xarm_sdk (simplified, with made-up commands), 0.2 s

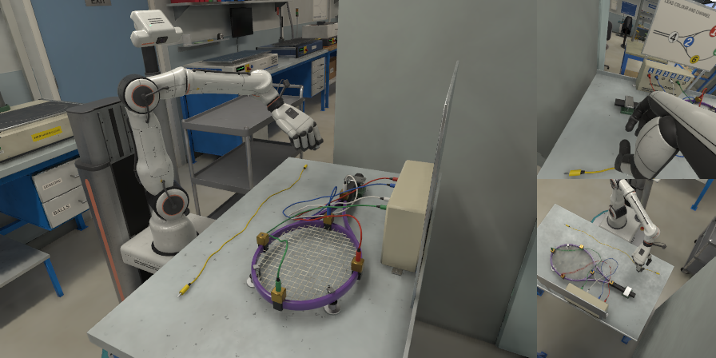R 402 402 133, 6 32 -95, 96 -28 -4, 9, tips 24 45 154, 25 88 157, 8 62 105, -14 57 93, -30 55 84. Base. Camera 870 -755 619, -43 79 -44, 89 46 -5
arm.set_servo_cartesian([402.0, 402.3, 133.0, -177.8, -18.9, 73.1])
arm.set_gripper_position(55)
arm.move_thumb(24.1, 44.9, 154.3)
arm.move_index(25.0, 88.2, 157.0)
arm.move_middle(8.5, 61.9, 105.3)
arm.move_ring(-14.0, 56.9, 93.3)
arm.move_little(-30.0, 55.1, 84.1)
base.move(0.0, 0.0, 0.0)

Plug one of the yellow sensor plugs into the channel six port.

arm.set_servo_cartesian([376.0, 431.0, 91.1, -178.4, -18.9, 82.6])
arm.set_gripper_position(53)
arm.move_index(24.9, 87.6, 156.8)
arm.move_middle(8.3, 62.2, 105.6)
arm.move_ring(-14.1, 56.8, 93.3)
arm.move_little(-29.5, 55.2, 84.1)
base.move(0.1, 0.0, 0.0)
